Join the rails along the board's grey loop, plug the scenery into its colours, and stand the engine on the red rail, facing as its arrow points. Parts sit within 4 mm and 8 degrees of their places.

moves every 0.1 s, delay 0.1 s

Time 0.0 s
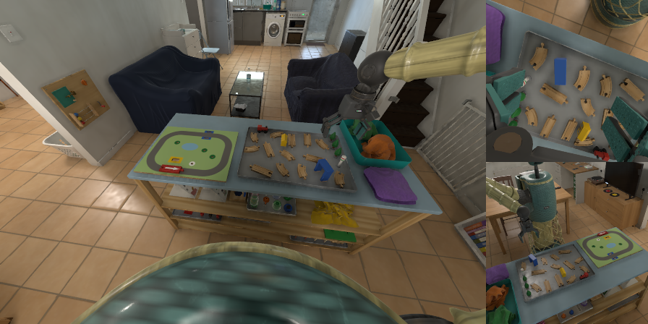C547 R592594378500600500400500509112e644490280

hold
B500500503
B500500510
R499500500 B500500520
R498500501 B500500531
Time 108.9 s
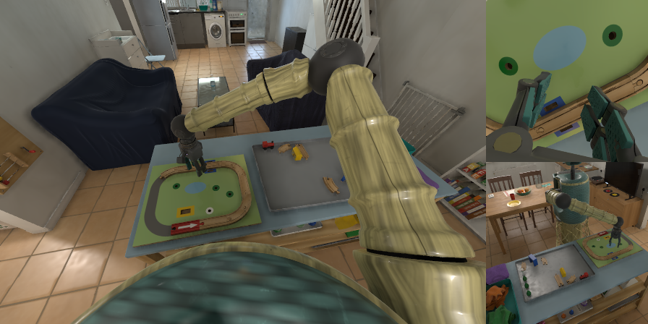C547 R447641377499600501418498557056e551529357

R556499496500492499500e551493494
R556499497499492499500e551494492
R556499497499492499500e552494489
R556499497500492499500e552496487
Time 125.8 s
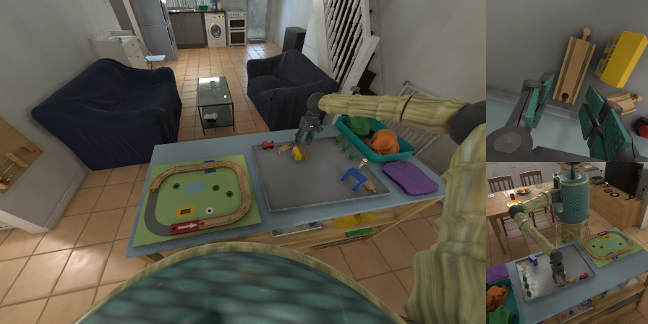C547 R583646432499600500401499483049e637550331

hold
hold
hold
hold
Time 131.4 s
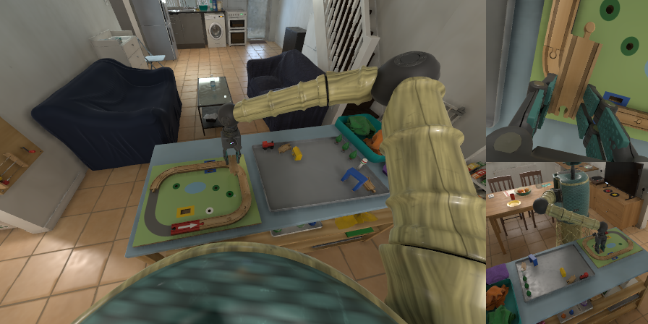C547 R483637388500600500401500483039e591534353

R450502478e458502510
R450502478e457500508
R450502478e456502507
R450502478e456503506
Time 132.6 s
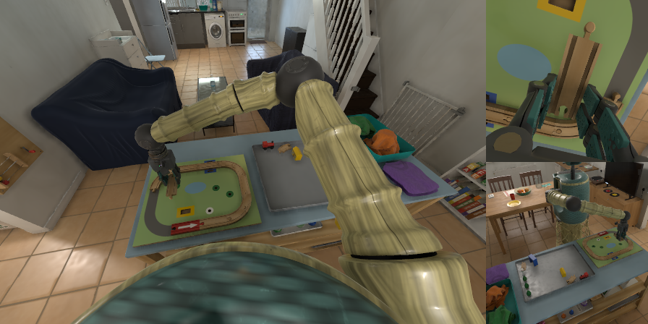C547 R421640361500600500402500482039e532538358

R455506480e457511492
R463509484e464510492
R472512487e471510493
R483512492e482509496
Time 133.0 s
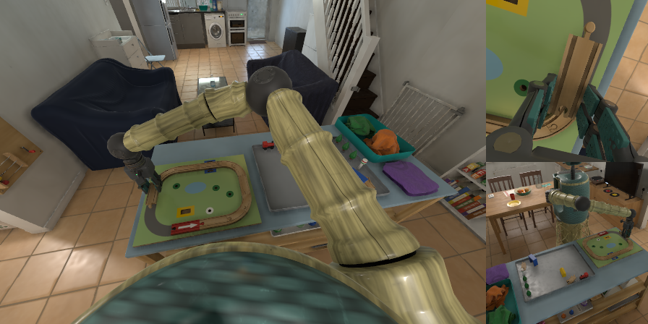C547 R402643353500600500402500482039e514542354

R491511496e489507498
R497507499e496505500
hold
hold
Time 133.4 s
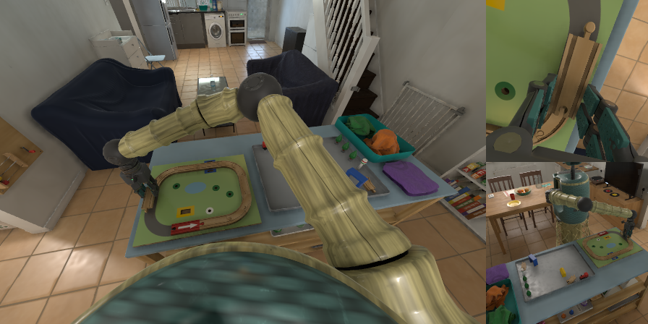C547 R397648350499600500402499482039e509545353

hold
R500500500
hold
R501500501
hold
R500500500
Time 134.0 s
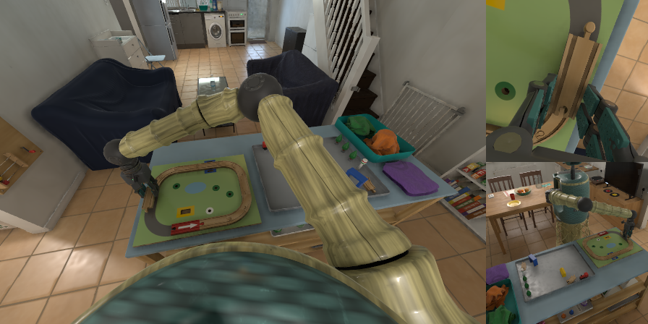C547 R397648351499600500402499482039e509545353

hold
hold
R501504500500500499500
R501508500
R500508499
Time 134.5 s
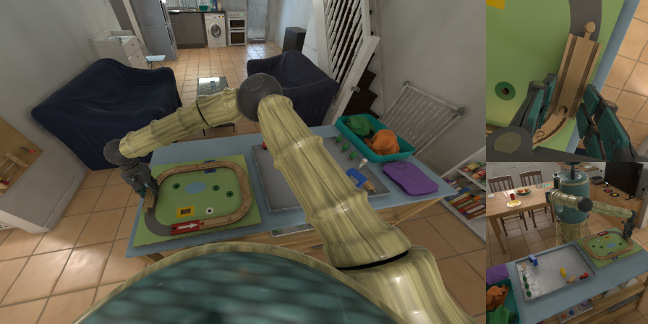C547 R397648351500600500402500482039e508545353

R500506499
R500504500
R500503500
R499506500
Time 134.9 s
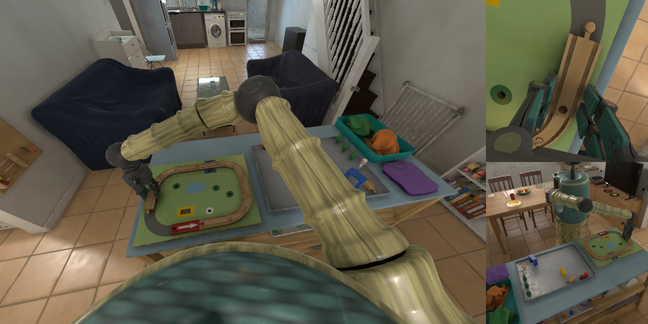C547 R397651351500600500402500482039e507547353

R500508500e499507501
R500505500
hold
R500501500
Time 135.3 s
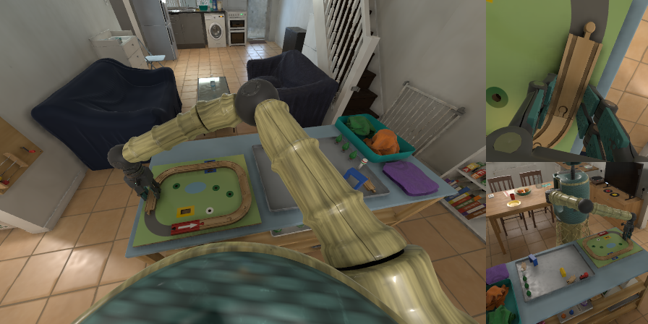C547 R397654351500600500402500482039e507548353

hold
R500501500500500500517
hold
hold
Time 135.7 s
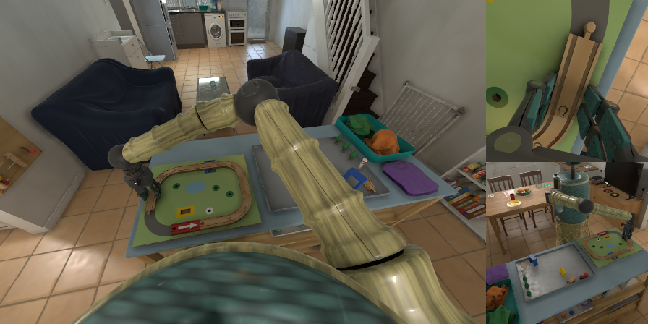C547 R397654351500600500402500482051e507549353

hold
hold
hold
R500488500
R503477501500499500500
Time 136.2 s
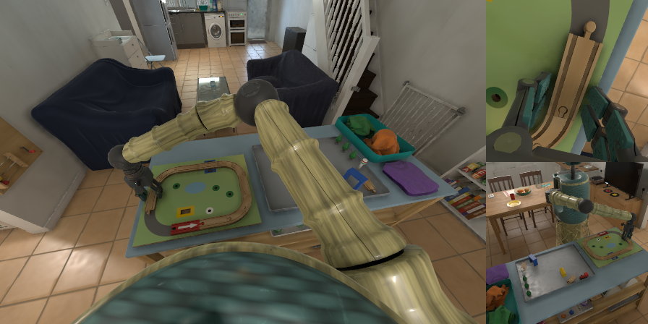C547 R397654351500600500402500482056e507549353

R516473507500495500500e521487505
R530477515500490500500e535488509
R541484522500486500500e544491511
R547490523500484500500e548494511
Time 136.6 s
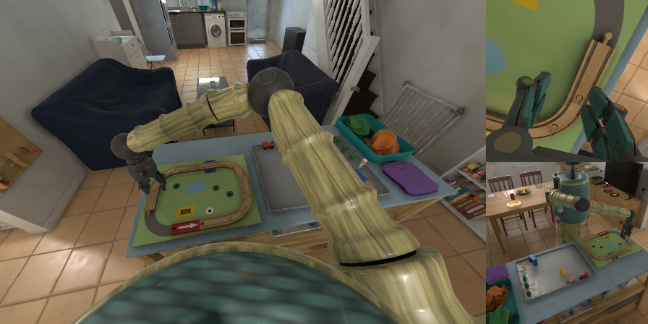C547 R405643355500600501404500472056e515543355

R548494523499483500500e549497510
R549496525499483499500e548498508
R549498525500484499500e547500506
R549498524500484500500e548499504
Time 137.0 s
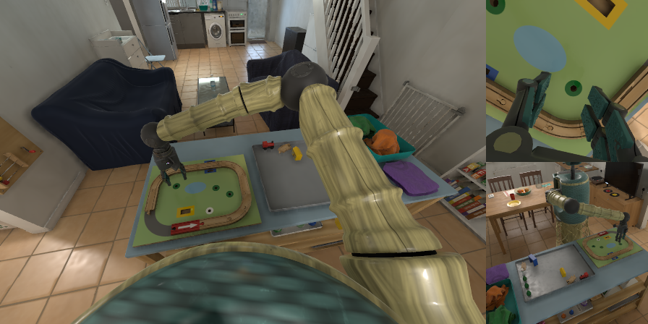C547 R426641365500600500414500449056e536541359

R549497523500483500500e548499502
R549497524500483499500e547502501
R549498525500483499500e546503499
R548497525500483500500e545502497
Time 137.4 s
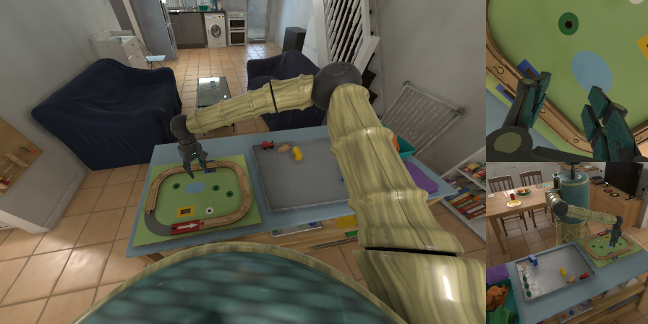C547 R447640375500600500430500429056e557541360

R549497524500484500500e546501495
R549497523500484499500e543502494
R549498524500483499500e541503493
R548498524500483499500e540505492
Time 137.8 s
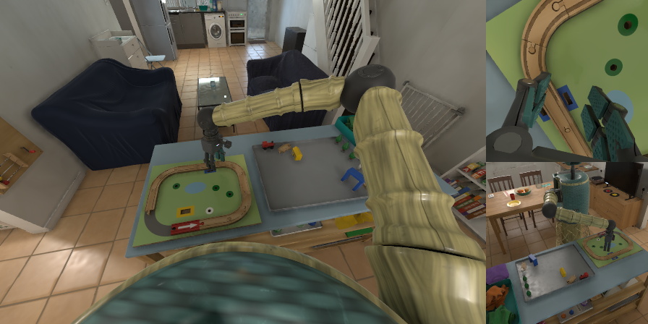C547 R468639386500600500450499414056e577542359

R548497524501484500500e540504490
R548497524501484500500e538503489
R549497524500483499500e537503488
R549497524500483499500e534504488
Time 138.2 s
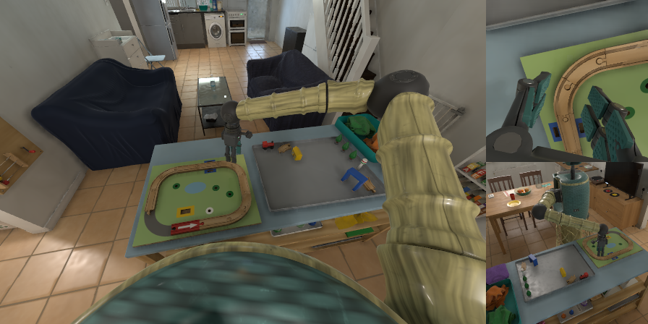C547 R490638396499600500472500404056e595544354

R548497524500484500500e533504487
R548497524500483500500e531505487
R549497524501483499500e529505487
R548497524501484499500e527505487
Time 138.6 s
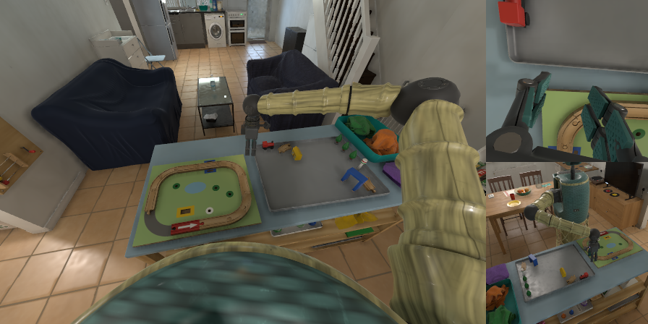C547 R511636407499600499498499400056e609546349

R548497524500483500500e526506487
R548498524500483500500e524505487
R549498524500484499500e521505488
R548498523500484499500e520506488
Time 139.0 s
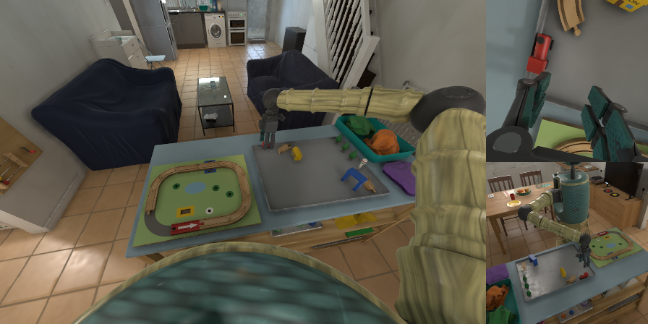C547 R532635417499600499522500403056e621549343

R547498523501483500500e518506489
R548501523501483500500e516505490
R545508522501485499500e513511493
R538515519500487499500
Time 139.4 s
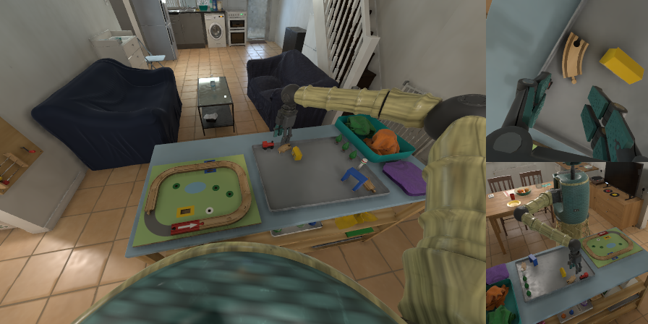C547 R553635427499600500546500411056e628552338

R523525511500492500500
R508529504
R500524500501500499500
R498516500e499510502
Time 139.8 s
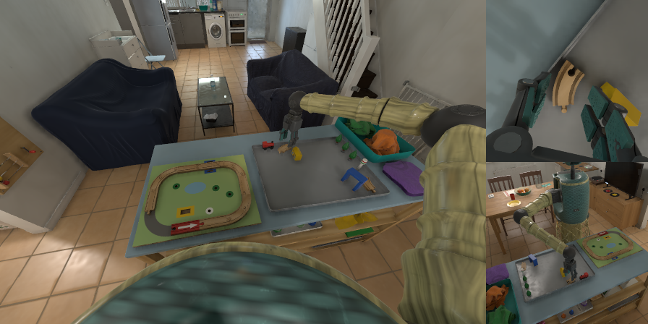C547 R561645431499600499554500416056e630557338

R499508500e500508501
Re500501500
hold
hold
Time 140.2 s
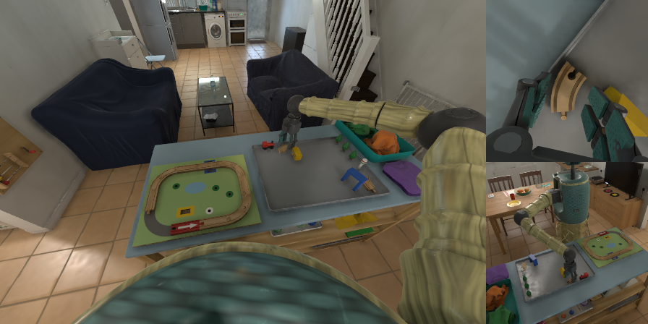C547 R561649431500600500554500416056e630560338

hold
hold
R499499499
hold
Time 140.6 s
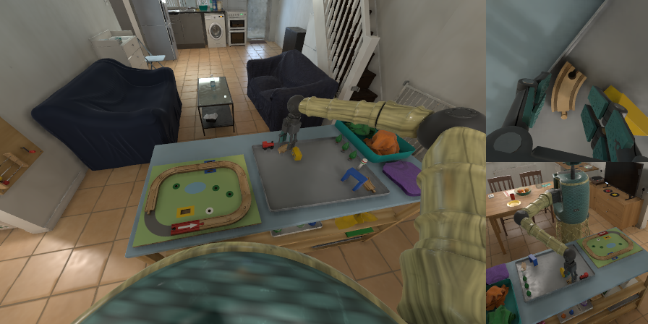C547 R561649431500600500554500416056e630560338

hold
hold
R500500500500500500460
R500499500500500500460
R500499500500500500460
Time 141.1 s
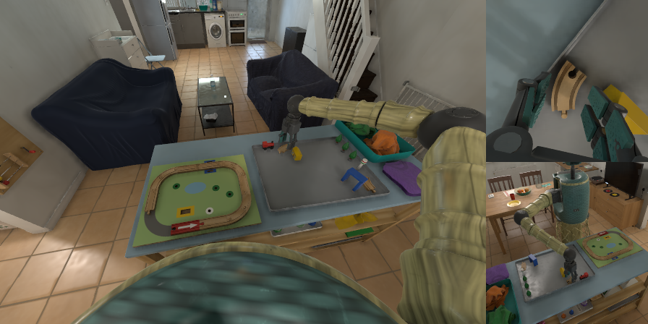C547 R561649431500600500554500416056e630559338

R499500500500500500471
R499500500
hold
R500500500
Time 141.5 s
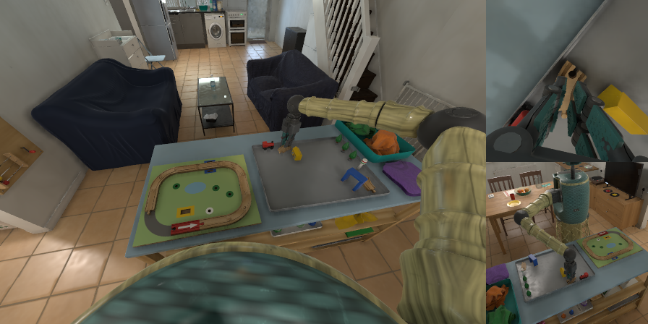C547 R561649431500600500554500416014e630559338

R500507500
R499514500
R499514500
R499510499
